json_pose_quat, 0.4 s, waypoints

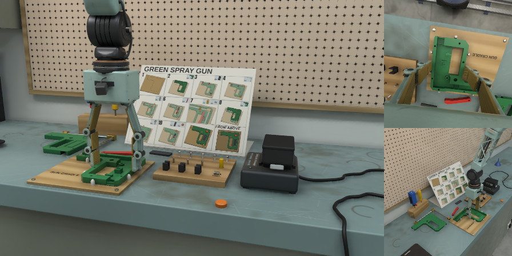R 739 32 39, 0 0 -100, 0 100 0, 107. Camera -65 -394 349, 94 25 -24, 26 -97 1
{"arm": {"position": [0.739, 0.032, 0.039], "rotation": [0.002, 0.001, -1.000, -0.001], "gripper": 0.107}}

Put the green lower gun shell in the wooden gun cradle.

{"arm": {"rotation": [-0.002, 0.001, -1.000, 0.002], "gripper": 0.117}}
